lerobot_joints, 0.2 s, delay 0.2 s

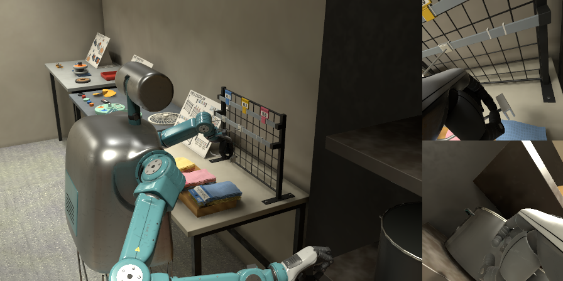R joints -49 40 50 117 23 7 38, 379 -565 263, 81 -14 -57, 56 -10 82, 6, tips 18 32 107, 18 62 108, 6 43 74. L joints 45 40 -30 110 27 -92 73, 563 274 200, 13 -26 -96, -82 -58 4, 0, tips 18 -37 106, 19 -51 108, 6 -44 67. Torso joints 293. Base. Camera -320 -1287 1005, 42 83 -37, 89 -46 0
{"right_j1.pos": -49.0, "right_j2.pos": 39.8, "right_j3.pos": 50.1, "right_j4.pos": 116.6, "right_j5.pos": 22.6, "right_j6.pos": 6.6, "right_j7.pos": 37.7, "right_grip.pos": 6, "right_thumb_x.pos": 17.5, "right_thumb_y.pos": 31.9, "right_thumb_z.pos": 106.5, "right_index_x.pos": 18.1, "right_index_y.pos": 61.7, "right_index_z.pos": 107.6, "right_middle_x.pos": 6.1, "right_middle_y.pos": 43.5, "right_middle_z.pos": 73.9, "left_j1.pos": 44.8, "left_j2.pos": 39.6, "left_j3.pos": -29.8, "left_j4.pos": 109.5, "left_j5.pos": 27.0, "left_j6.pos": -92.4, "left_j7.pos": 73.3, "left_grip.pos": 0, "left_thumb_x.pos": 17.5, "left_thumb_y.pos": -37.0, "left_thumb_z.pos": 106.3, "left_index_x.pos": 19.1, "left_index_y.pos": -51.3, "left_index_z.pos": 108.1, "left_middle_x.pos": 6.5, "left_middle_y.pos": -43.5, "left_middle_z.pos": 67.3, "t1.pos": 293.3, "forward.pos": 0.0, "left.pos": 0.0, "turn_left.pos": 0.0}

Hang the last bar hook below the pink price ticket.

{"right_j1.pos": -49.1, "right_j2.pos": 39.8, "right_j3.pos": 50.1, "right_j4.pos": 116.5, "right_j5.pos": 22.6, "right_j6.pos": 6.7, "right_j7.pos": 37.8, "right_grip.pos": 6, "right_thumb_x.pos": 17.6, "right_thumb_y.pos": 31.1, "right_thumb_z.pos": 107.0, "right_index_x.pos": 18.1, "right_index_y.pos": 61.3, "right_index_z.pos": 107.5, "right_middle_x.pos": 6.3, "right_middle_y.pos": 43.5, "right_middle_z.pos": 74.2, "left_j1.pos": 54.6, "left_j2.pos": 31.2, "left_j3.pos": -32.9, "left_j4.pos": 101.9, "left_j5.pos": 17.6, "left_j6.pos": -106.3, "left_j7.pos": 83.2, "left_grip.pos": 0, "left_thumb_x.pos": 17.7, "left_thumb_y.pos": -39.2, "left_thumb_z.pos": 105.2, "left_index_x.pos": 19.5, "left_index_y.pos": -48.5, "left_index_z.pos": 106.1, "left_middle_x.pos": 6.4, "left_middle_y.pos": -44.2, "left_middle_z.pos": 67.1, "t1.pos": 293.3, "forward.pos": 0.0, "left.pos": 0.2, "turn_left.pos": 0.0}
